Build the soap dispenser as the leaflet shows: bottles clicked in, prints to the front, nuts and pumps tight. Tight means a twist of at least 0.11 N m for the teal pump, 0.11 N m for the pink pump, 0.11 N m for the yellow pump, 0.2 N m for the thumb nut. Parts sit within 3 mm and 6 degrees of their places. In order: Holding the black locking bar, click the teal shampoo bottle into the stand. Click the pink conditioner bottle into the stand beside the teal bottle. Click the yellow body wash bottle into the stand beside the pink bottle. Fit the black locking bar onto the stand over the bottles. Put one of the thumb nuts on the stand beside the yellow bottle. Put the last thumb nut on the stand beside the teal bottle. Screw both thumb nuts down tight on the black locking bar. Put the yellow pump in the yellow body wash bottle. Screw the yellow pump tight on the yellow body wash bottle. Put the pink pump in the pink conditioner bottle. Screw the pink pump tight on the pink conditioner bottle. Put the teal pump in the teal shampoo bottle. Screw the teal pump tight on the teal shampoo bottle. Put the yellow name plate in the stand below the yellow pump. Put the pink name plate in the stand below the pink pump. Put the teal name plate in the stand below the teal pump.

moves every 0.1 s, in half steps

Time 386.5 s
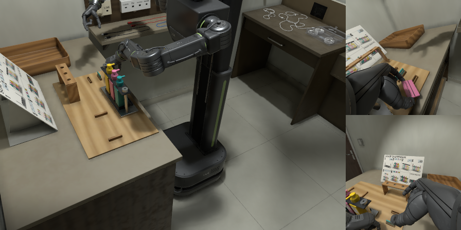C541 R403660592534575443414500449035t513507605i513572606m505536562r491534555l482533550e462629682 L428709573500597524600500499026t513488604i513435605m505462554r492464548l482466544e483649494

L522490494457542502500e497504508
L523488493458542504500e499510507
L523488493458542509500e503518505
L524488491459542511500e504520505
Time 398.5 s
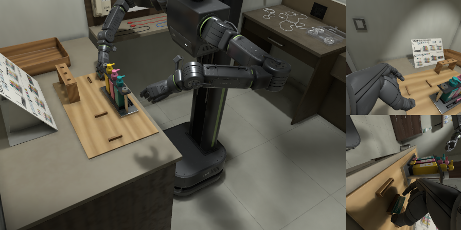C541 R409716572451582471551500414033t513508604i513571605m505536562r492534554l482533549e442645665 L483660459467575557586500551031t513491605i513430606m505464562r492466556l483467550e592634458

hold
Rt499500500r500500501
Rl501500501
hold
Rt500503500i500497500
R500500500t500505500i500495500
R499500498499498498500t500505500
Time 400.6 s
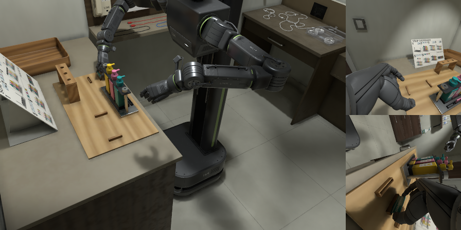C541 R408716572452583471552499415025t512513604i513565605m505537555r492534549l482534544e442646664 L483660459467575557586500551031t513491605i513430606m505464562r492466556l483467550e592634458

R507458501
R517448499m500501499r500501499
R536450496
R558458493
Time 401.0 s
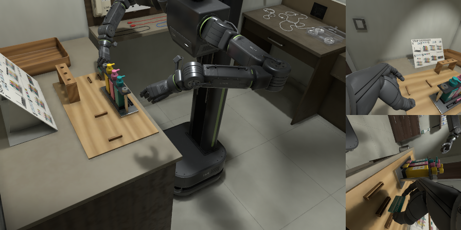C541 R412707572452583471552500414026t512513604i513565605m505537554r492535549l482534544e443642667 L483660459467575557586500551031t513491605i513430606m505464562r492466556l483467550e592634458

R578468488
R588476481
R589484467
R581490447500498500500
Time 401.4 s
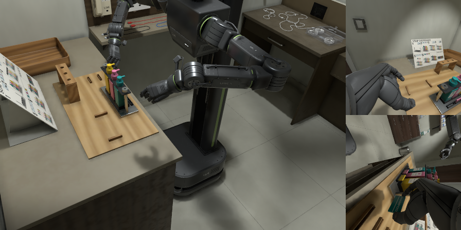C541 R425704568452583471552500414026t512513604i513565605m505538554r492535549l482534544e445642669 L483660459467575557586500551031t513491605i513430606m505464562r492466556l483467550e592634458

R572494428
R567496416e457550432
R565496412e456554421
R565496412
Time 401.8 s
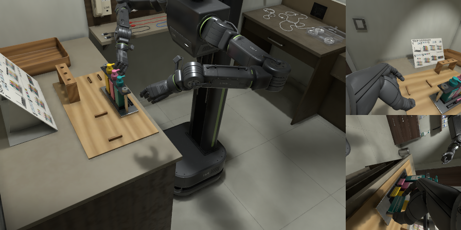C541 R438703553452583471553500415026t512513604i513565605m505538554r492535549l482534544e438650658 L483661459467575557586499551031t513491605i513430606m505464562r492466556l483467550e592634458

R567498411
R567498411
R566498410
R564496410
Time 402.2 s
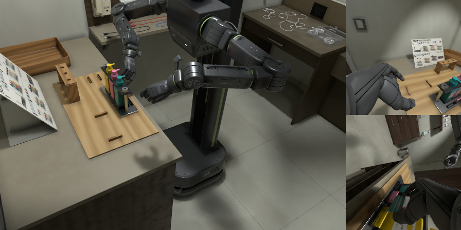C541 R449703537452583471552500415026t512513604i513565605m505538554r492535549l482534544e433661641 L483660459467575557586500551031t513491605i513430606m505464562r492466556l483467550e592634458

R560500417
R552504423
R535512433498498501500
R516524444
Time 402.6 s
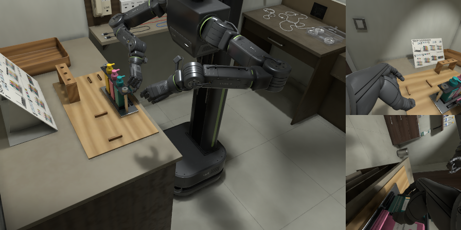C541 R457704523452583471553500415026t512513604i513565605m505538554r492535549l482534544e432669624 L483661459467575557586500551031t513491605i513430606m505464562r492466556l483467550e592634458

R502530457
R495528471
R494520483t501508499
hold
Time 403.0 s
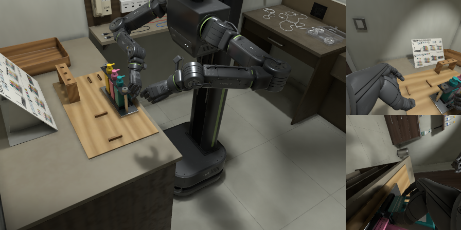C541 R456709518452583470553500415026t512513604i513565605m505538554r492535549l482534544e434672618 L483661459467575557586500551031t513491605i513430606m505464562r492466556l483467550e592634458

hold
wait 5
R500498504
hold
hold
